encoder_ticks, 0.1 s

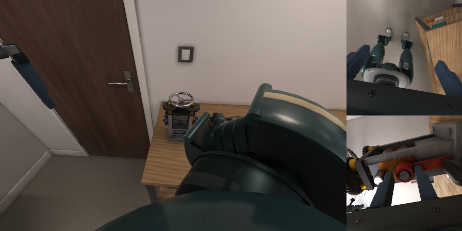R joints 130 136 -146 76 -15 73 -31, 259 -525 100, 86 51 -1, -1 -2 -100, 35. L joints 129 9 -90 88 -52 97 -99, 351 -32 445, 0 0 -100, 0 -100 0, 110. Torso joints 494. Base. Head -54 41. Camera 79 -68 569, 44 -61 -66, -81 -58 0
3527,3599,386,2909,1878,2878,1692,35,3514,2152,1027,3049,1459,3154,926,110,494,0,0,2048,1431,2518

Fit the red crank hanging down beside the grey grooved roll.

3520,3599,393,2896,1880,2895,1690,35,3514,2152,1028,3048,1459,3154,926,110,494,0,0,2048,1431,2518
